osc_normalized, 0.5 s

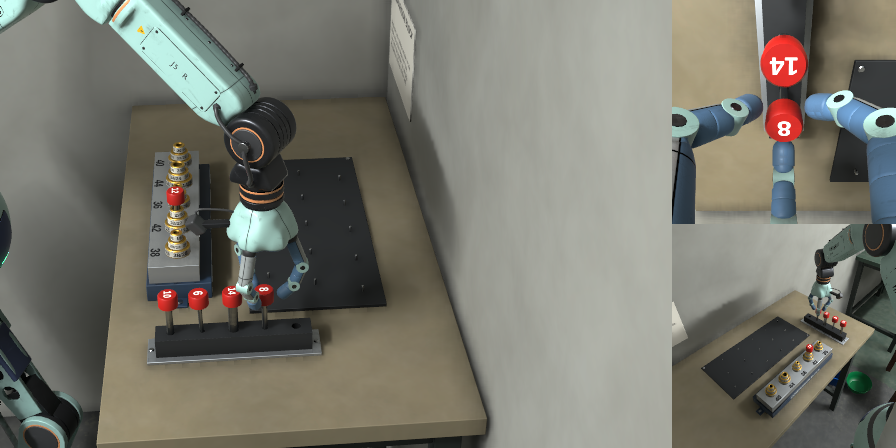R 564 -76 96, -1 0 -100, 14 99 0, 36, tips 0 -26 146, 22 13 146, -23 13 146. Base. Camera 1002 -1280 1028, -22 81 -54, 96 27 1

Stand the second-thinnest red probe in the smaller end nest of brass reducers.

[0.001, 0.000, -0.048, 0.000, 0.000, 0.000, 0.71, 0.000, 0.041, 0.000, -0.040, -0.020, 0.001, 0.029, -0.017, 0.000, 0.000, 0.000, 0.000]
